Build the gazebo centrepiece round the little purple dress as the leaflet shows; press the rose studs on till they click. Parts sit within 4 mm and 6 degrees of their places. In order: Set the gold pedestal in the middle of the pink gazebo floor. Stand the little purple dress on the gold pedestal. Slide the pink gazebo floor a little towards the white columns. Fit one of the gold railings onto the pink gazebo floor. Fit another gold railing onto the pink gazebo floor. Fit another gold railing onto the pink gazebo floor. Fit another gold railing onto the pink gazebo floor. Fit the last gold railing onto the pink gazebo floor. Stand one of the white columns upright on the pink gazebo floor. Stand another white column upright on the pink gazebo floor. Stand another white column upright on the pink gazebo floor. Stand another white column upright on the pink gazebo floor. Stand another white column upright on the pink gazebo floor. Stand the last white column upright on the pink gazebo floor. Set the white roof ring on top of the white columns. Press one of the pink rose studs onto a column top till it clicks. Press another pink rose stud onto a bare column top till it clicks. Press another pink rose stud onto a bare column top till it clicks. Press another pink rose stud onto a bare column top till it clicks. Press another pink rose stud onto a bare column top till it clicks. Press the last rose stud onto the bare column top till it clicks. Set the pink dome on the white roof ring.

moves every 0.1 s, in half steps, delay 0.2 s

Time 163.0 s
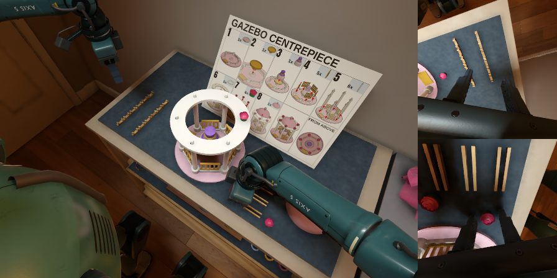C558 R522657305481598508467501406037e567571243 L437619379500600500457500590050e365563358

R500500500500500500481
hold
hold
hold
hold
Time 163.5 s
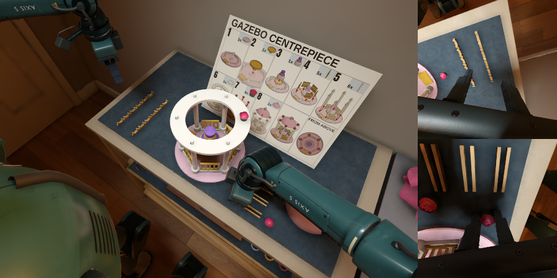C558 R522657305481598508467501406022e567571243 L437619379500600500457500590050e365563358

hold
R502480496500500500494
R506458491
R511436484500498500500
R513420480500496500500
R510404489500494500500e501456464
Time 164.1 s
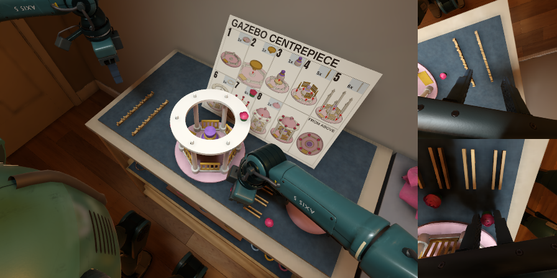C558 R524649303481598508467501405022e568568238 L437619379500600500457500590050e365563358

R504394500e497452476
R496392517500496500500e492454498
R487396529500496500500e487456520
R479404546497496499500
R474414556497496499500
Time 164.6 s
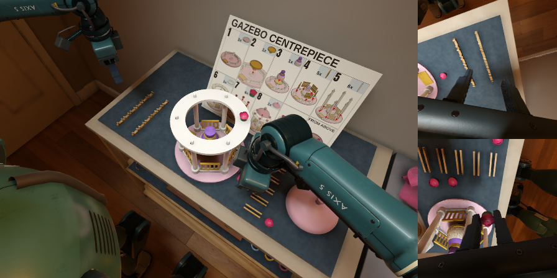C558 R524622304481598508471502404022e567556234 L437619379500600500457500590050e365563358

R471436563500496500500
R470462561
R478492544
R486510527
R496514512
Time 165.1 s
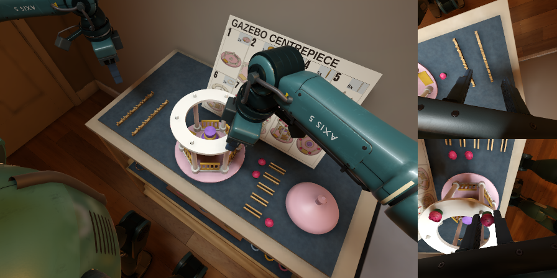C558 R517608319481598506474501404022e561549249 L437619379500600500457500590050e365563358

R499506503
R500502500500498500500
hold
R500500500
hold
